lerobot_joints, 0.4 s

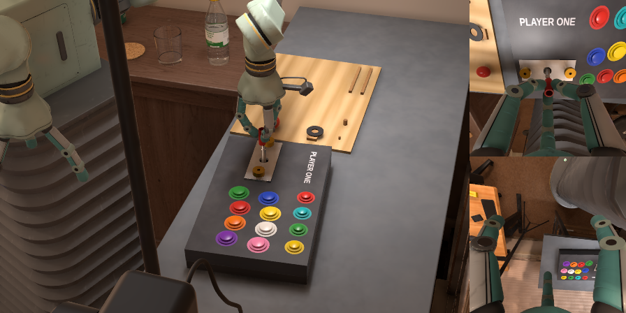R joints 103 42 -72 138 -107 125 146, 305 -169 274, 0 0 -100, 0 100 0, 142, tips 0 -82 147, 71 41 147, -71 41 147. L joints 105 59 -109 123 -117 97 1, 406 289 136, 0 0 -100, 85 -52 0, 10, tips 0 15 146, 10 -5 147, -12 -6 146. Torso joints 410. Base. Camera 1208 -625 1022, -55 57 -61, 74 67 -5
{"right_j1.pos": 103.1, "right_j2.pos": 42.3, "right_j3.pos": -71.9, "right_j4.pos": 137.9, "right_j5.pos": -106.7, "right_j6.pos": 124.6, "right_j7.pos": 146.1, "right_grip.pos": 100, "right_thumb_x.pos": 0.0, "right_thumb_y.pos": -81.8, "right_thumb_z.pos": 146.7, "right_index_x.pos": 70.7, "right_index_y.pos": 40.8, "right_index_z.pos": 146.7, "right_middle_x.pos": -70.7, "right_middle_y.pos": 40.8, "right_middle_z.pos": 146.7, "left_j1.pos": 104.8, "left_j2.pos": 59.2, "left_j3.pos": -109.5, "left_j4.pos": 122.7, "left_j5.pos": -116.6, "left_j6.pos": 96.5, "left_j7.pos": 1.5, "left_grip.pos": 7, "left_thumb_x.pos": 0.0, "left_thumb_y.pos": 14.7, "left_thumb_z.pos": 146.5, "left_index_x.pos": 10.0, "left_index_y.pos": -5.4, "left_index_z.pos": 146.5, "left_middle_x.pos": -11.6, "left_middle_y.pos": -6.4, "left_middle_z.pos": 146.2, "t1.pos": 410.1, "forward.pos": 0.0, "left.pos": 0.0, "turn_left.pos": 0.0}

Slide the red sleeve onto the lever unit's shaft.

{"right_j1.pos": 103.1, "right_j2.pos": 42.3, "right_j3.pos": -71.9, "right_j4.pos": 137.9, "right_j5.pos": -106.7, "right_j6.pos": 124.6, "right_j7.pos": 146.1, "right_grip.pos": 100, "right_thumb_x.pos": 0.0, "right_thumb_y.pos": -81.8, "right_thumb_z.pos": 146.7, "right_index_x.pos": 70.7, "right_index_y.pos": 40.8, "right_index_z.pos": 146.8, "right_middle_x.pos": -70.7, "right_middle_y.pos": 40.8, "right_middle_z.pos": 146.8, "left_j1.pos": 103.5, "left_j2.pos": 59.3, "left_j3.pos": -109.8, "left_j4.pos": 122.6, "left_j5.pos": -117.4, "left_j6.pos": 95.4, "left_j7.pos": 1.9, "left_grip.pos": 0, "left_thumb_x.pos": 0.0, "left_thumb_y.pos": 7.6, "left_thumb_z.pos": 143.3, "left_index_x.pos": 3.7, "left_index_y.pos": 0.0, "left_index_z.pos": 142.5, "left_middle_x.pos": -4.2, "left_middle_y.pos": -1.4, "left_middle_z.pos": 142.3, "t1.pos": 410.1, "forward.pos": 0.0, "left.pos": -0.1, "turn_left.pos": 0.0}
